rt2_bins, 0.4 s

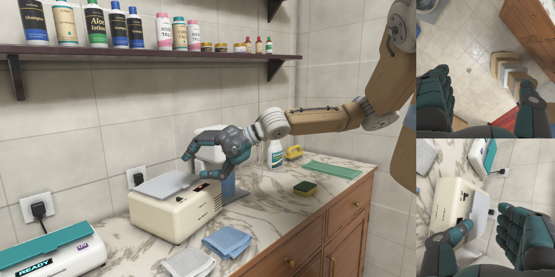R 488 -473 1084, 87 -16 -47, 46 -9 88, 55, tips 0 -43 180, 43 38 184, 14 38 184, -14 38 184, -43 38 184. L 282 337 1287, 0 0 -100, 0 -100 0, 156, tips 0 97 180, 43 -93 183, 14 -93 183, -14 -93 183, -43 -93 183. Camera 378 278 1339, 10 -97 -23, -99 -9 -5

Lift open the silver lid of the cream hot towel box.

0 129 127 125 129 129 124 165 128 129 128 128 129 128 128 129 128 128 129 128 128 129 128 128 128 128 128 128 128 0 128 128 128 128 128 128 128 128 128 128 128 128 128 128 128
